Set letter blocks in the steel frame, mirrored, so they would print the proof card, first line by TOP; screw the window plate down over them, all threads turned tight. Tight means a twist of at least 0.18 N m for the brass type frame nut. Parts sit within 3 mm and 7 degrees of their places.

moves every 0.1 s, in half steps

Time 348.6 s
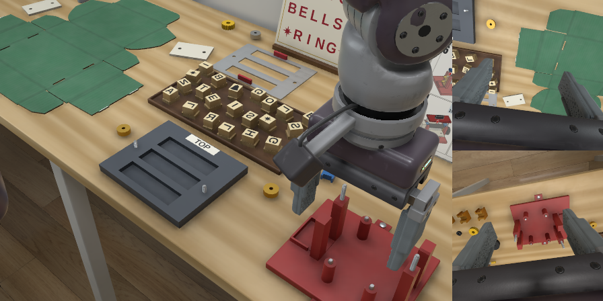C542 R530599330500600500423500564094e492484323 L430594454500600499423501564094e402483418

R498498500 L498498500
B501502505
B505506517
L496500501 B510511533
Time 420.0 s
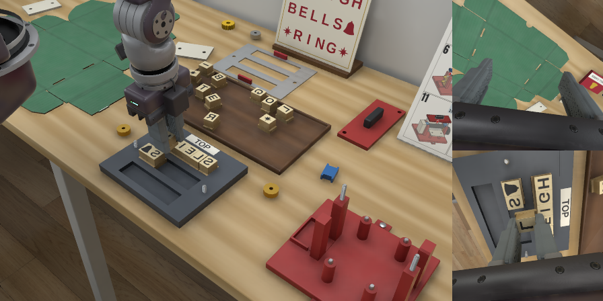C542 R475638407507599508563490577023e481513414 L373594482500600499404501529094e360484437

R495520478
R497524493
R500514500
R500504500502500500500
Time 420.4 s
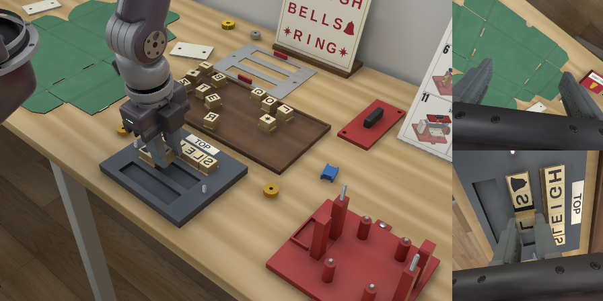C542 R475642405508599509565488575023e483519414 L373594482500600499404501529094e360484437

hold
hold
R494506501502502498500
R491514502
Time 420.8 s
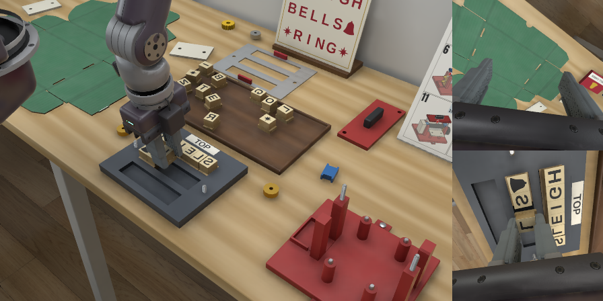C542 R475643405509599510565487575023e483520414 L373594482500600499404501529094e360484437

R494514501
R498510502
R496506499500500502500
R497502497497500503500
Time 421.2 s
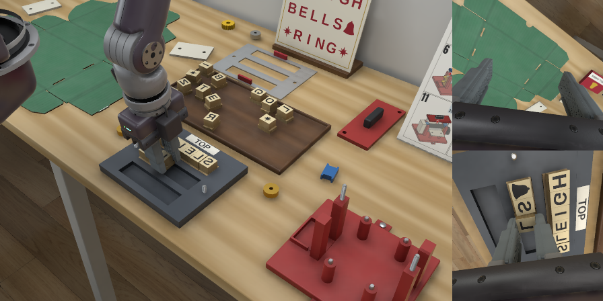C542 R474646405508599510565487575023e482523415 L373594482500600499404501529094e360484437

R498500498492500507500
R500502498490500510500
R500506500490500510500
R498506500492500507500
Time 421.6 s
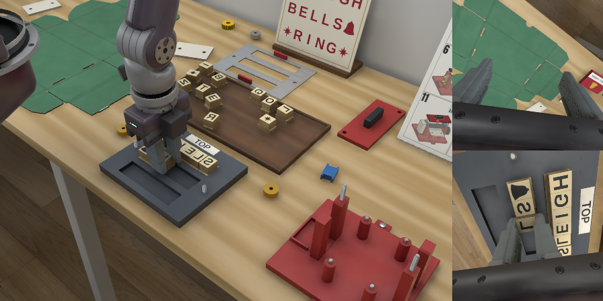C542 R474647405502600503566497575023e483522415 L373594482500600499404501529094e360484437

R498504500
R496502499
R496500499500500500500
hold
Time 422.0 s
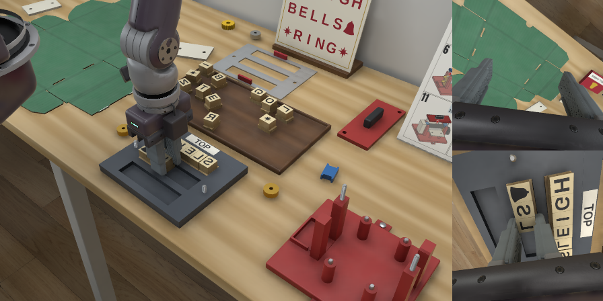C542 R474648406501600501566498575023e483523416 L373594482500600499404501529094e360484437

hold
R498498500500500500510
R498498500500500500507
hold
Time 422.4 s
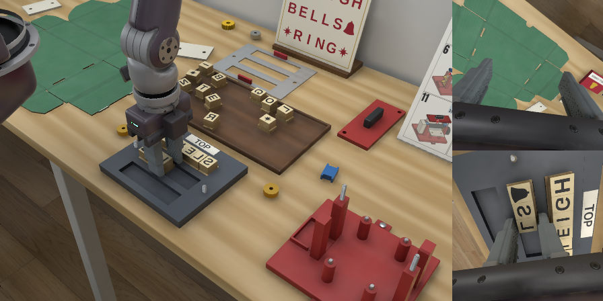C542 R473648406501600501566499575030e483523416 L373594482500600499404501529094e360484437

hold
R500492498
R500478498
R503470503500502500500
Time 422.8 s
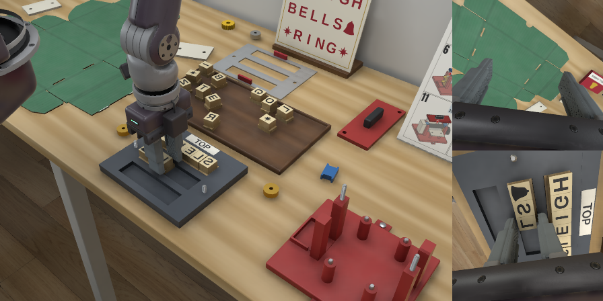C542 R474646406501600501566499575030e482521416 L373594482500600499404501529094e360484437

R514470509
R534476522498504502500
R558484542498508502500
R578490554498508502500
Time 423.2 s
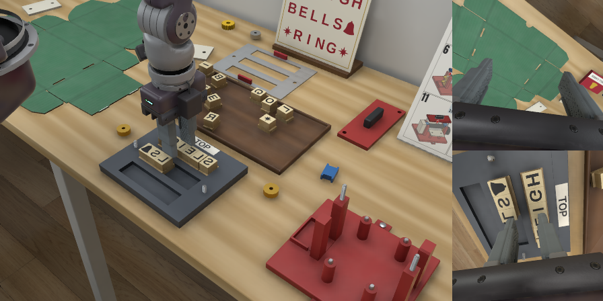C542 R481641411500600500569500573030e484514413 L373594482500600499404501529094e360484437

R591494563500506500500
R589496563500486500500
R574496553500452500500
R564496545502426498500
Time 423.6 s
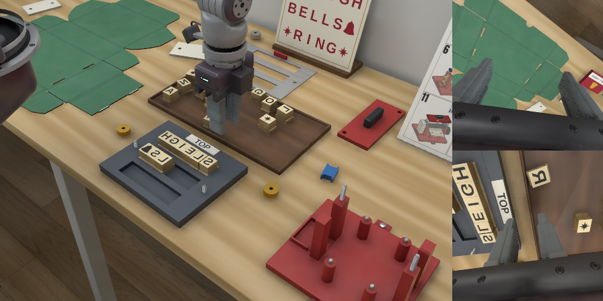C542 R500640424499600499558501582030e488515412 L373594482500600499404501529094e360484437

R560498542502410498500
R562500542502402500500
R562500542500400500500
R558498542500402498500
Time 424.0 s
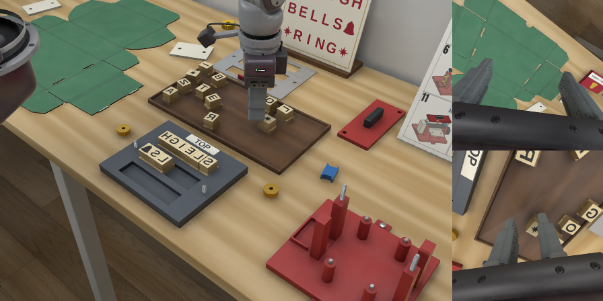C542 R514640434499600499489501599030e492521412 L373594482500600499404501529094e360484437

R555498539502406498500
R550498535502422500500
R544498532500446500500
R532504521500470498500
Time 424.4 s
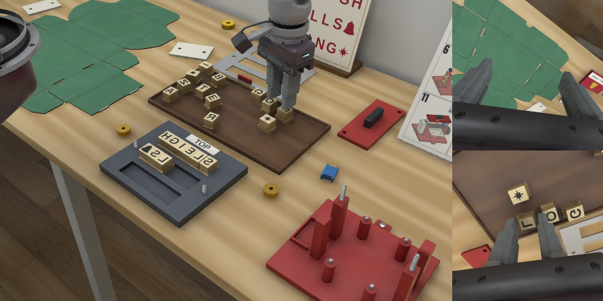C542 R525640443499600499437500577030e494528413 L373594482500600499404501529094e360484437

R514514509502488498500
R503514503
hold
hold
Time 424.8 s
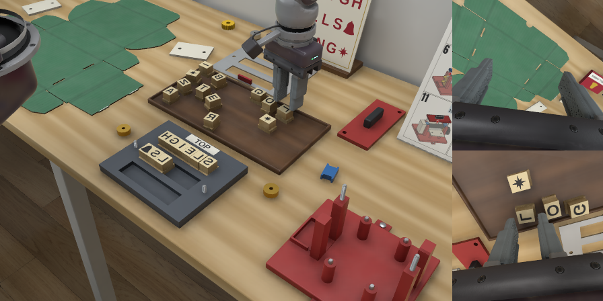C542 R528643444500600500432500574030e495532413 L373594482500600499404501529094e360484437

hold
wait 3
R496496499
hold
hold
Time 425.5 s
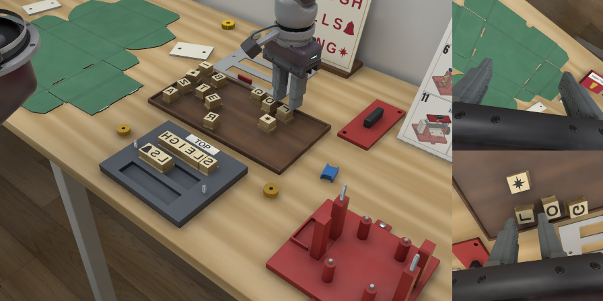C542 R527642444500600500433500574030e495532413 L373594482500600499404501529094e360484437

hold
R499510496
R499520494498498500500
R499524496
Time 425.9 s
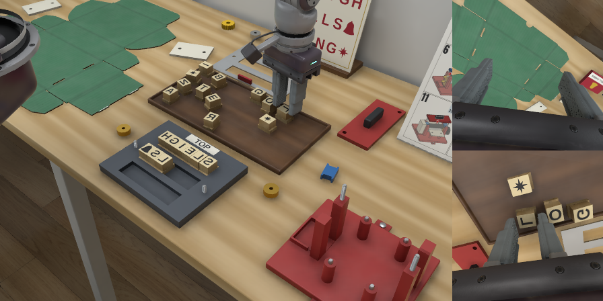C542 R527645444500600499432500573030e495534413 L373594482500600499404501529094e360484437

R498522498
R498512498
R498500500502500500470
hold
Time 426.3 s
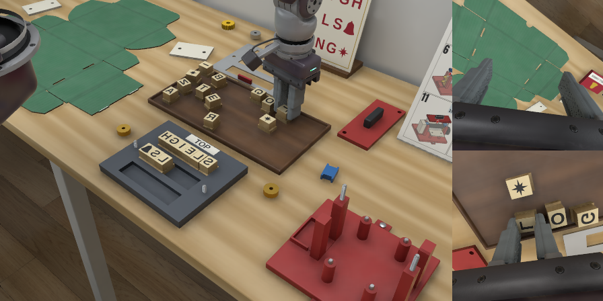C542 R527648444500600500432500573023e495537413 L373594482500600499404501529094e360484437

R498498498
hold
R498496500
R498482500
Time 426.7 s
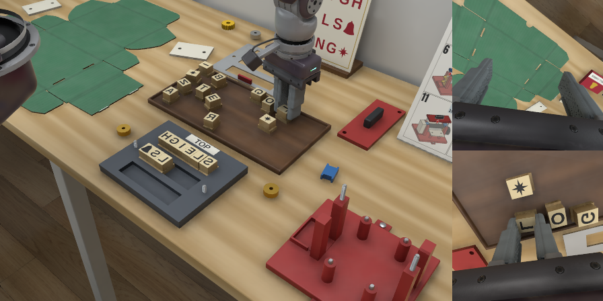C542 R527648444500600500432500573023e495537413 L373594482500600499404501529094e360484437

R497468497
R492460492500504500500
R483460486500512500500
R469470475498536500500
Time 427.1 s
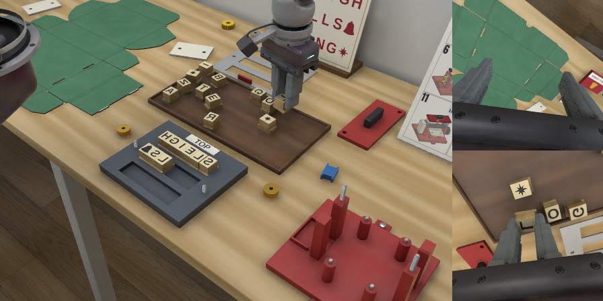C542 R525640441500600500438500578023e495529412 L373594482500600499404501529094e360484437

R455480461498564500500
R445486453500584500500
R438488447500596500500
R434490445500602500500
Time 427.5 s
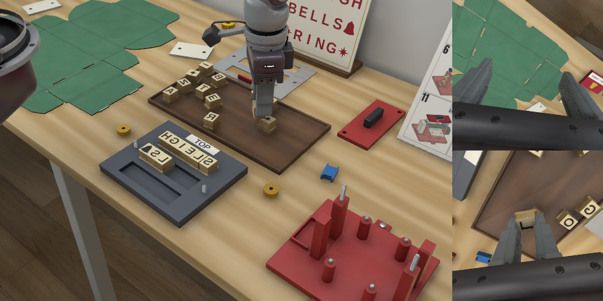C542 R513637431501600500499500600023e492518410 L373594482500600499404501529094e360484437

R436494447500602502500
R438496447498596502500
R438496445498584500500
R426498437500554500500
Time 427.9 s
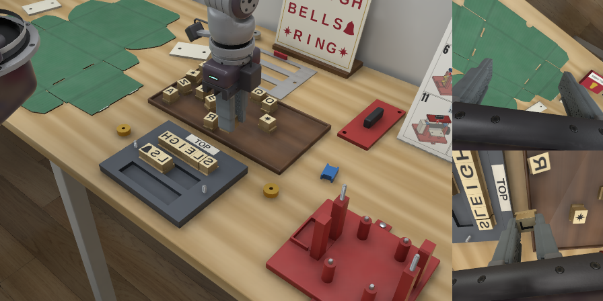C542 R499637419500600500561500579023e489512409 L373594482500600499404501529094e360484437

R412500427502526500500
R414500428508508493500
R422500434513500488500
R441502450510498490500e501522506 Le500504502
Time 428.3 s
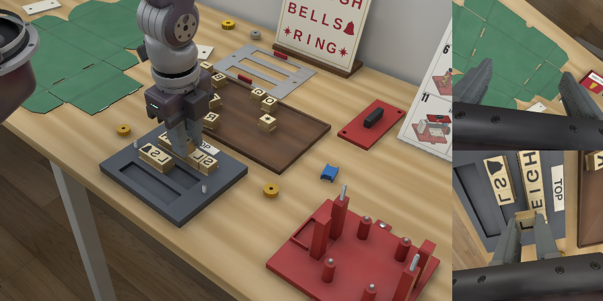C542 R482638404506600507566491575023e486511407 L373594482500600499404501529094e360484437

R462508469508498493500
R483520484
R495526495502500498500
R498516498
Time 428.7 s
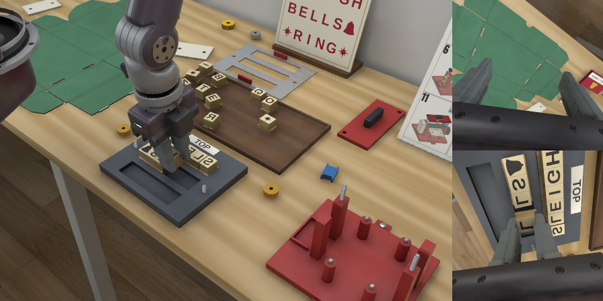C542 R478642401508599509565488575023e488518409 L373594482500600499404501529094e360485437

hold
R500498500
R500498500
hold
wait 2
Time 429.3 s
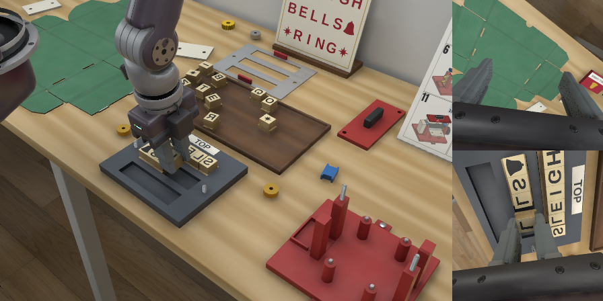C542 R478642401508599509565488575023e488519409 L373594482500600499404501529094e360485437

hold
hold
R498508502
R495516503502500500500
R495516503
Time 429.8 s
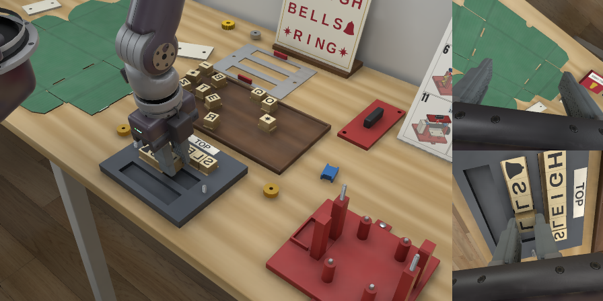C542 R478645402508599510565487575023e488521410 L373594482500600499404501529094e360485437

R498510500
R498506498
R497502495498500502500
R497502497492500507500
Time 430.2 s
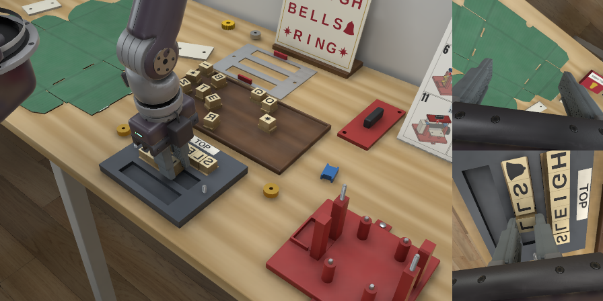C542 R478646402507599509565489575023e488523410 L373594482500600499404501529094e360485437

R498502500488500510500
R500504502490500510500
R500506502492500507500
R498504502495500503500
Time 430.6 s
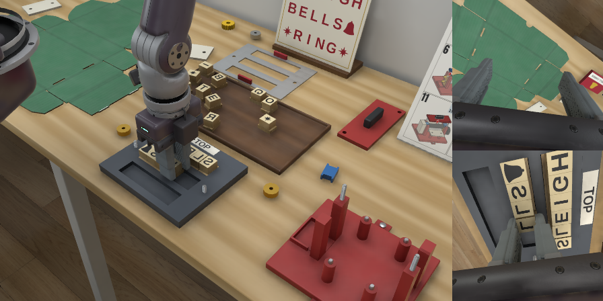C542 R478648402500600501566499575023e488522411 L373594482500600499404501529094e360485437

R498502502
hold
hold
R500500500502500500510
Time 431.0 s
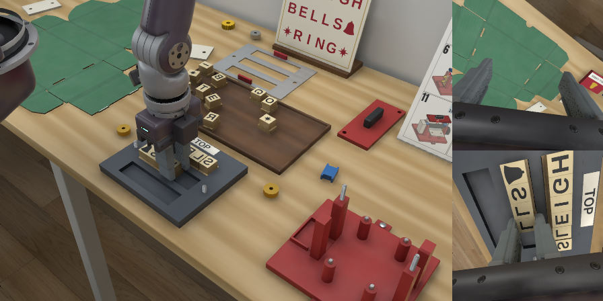C542 R478648402500600501566499575023e487523412 L373594482500600499404501529094e360485437

R500500500500500500507
hold
hold
R497496497
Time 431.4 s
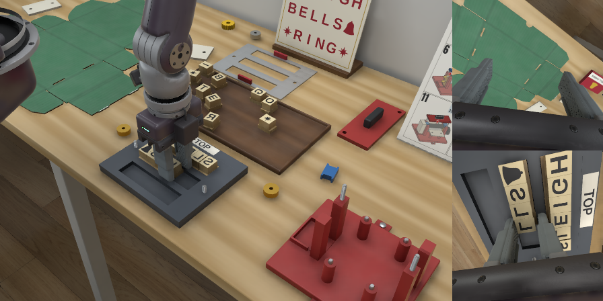C542 R478648403500600501566499575030e487523412 L373594482500600499404501529094e360485437

R498482498
R500468500
R503466513500496500500
R509470535500492500500
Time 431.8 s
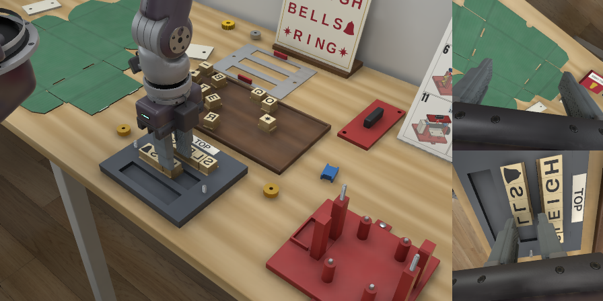C542 R478642405500600501564499577030e486517411 L373594482500600499404501529094e360485437

R516478565498486500500
R524484593498484500500
R530490613500488502500
R535496622500500500500
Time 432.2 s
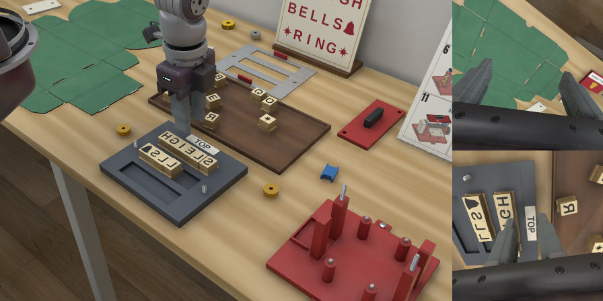C542 R484639427500600500557500582030e479513417 L373594482500600499404501529094e360485437

R535498622500534500500
R530498613502564500500
R523498591502558498500
R518500567502538498500
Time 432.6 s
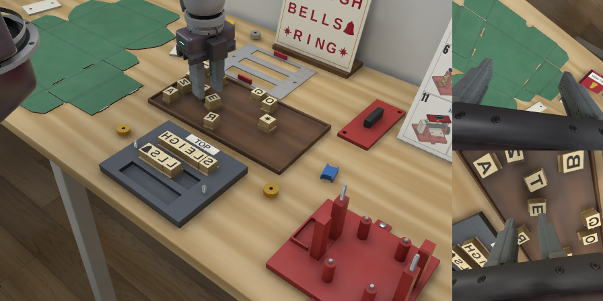C542 R490639450500600499583500556030e475518424 L373594482500600499404501529094e360484437

R510508537502518498500
R503516513
hold
R498502498500500500500
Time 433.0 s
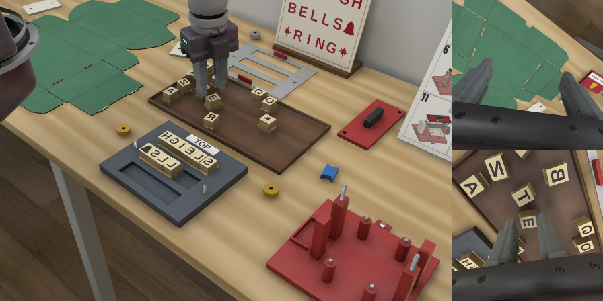C542 R491641453500600500586500552030e475522425 L373594482500600499404501529094e360484437

hold
hold
R500506500502500500500
R500516500
R498522498
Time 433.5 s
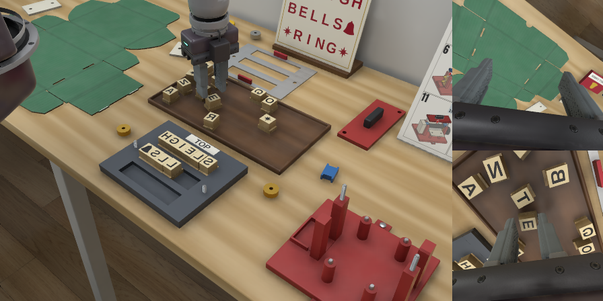C542 R491643453500600500586500552030e476524426 L373594482500600499404501529094e360484437

R498522498
R498518500
R498514498
R498506498
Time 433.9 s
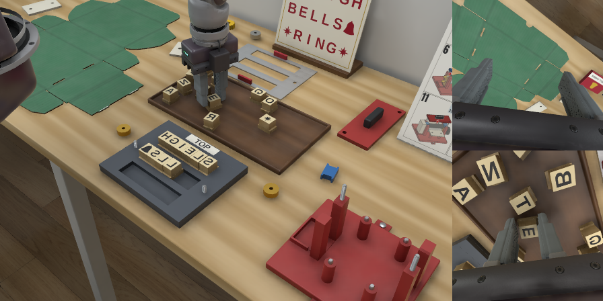C542 R491648453500600500586500552030e476528426 L373594482500600499404501529094e360484437

R498502498502502500470
hold
R500498500500500500500
hold
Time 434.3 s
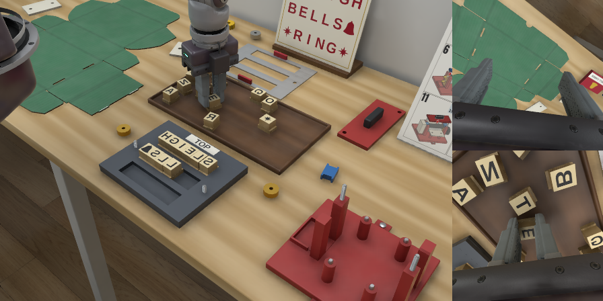C542 R491648453499600501586500551023e476528426 L373594482500600499404501529094e360484437

R500496498
R498484498
R498470498500498498500
R497462493498492500500
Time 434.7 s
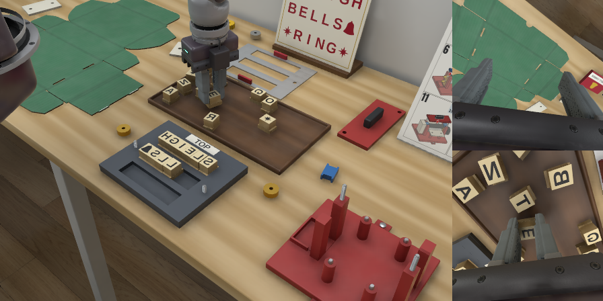C542 R491645453500600501586499552023e476525426 L373594482500600499404501529094e360484437

R497462487498482500500
R496472481500460500500
R497486477500436500500
R497492477500416502500
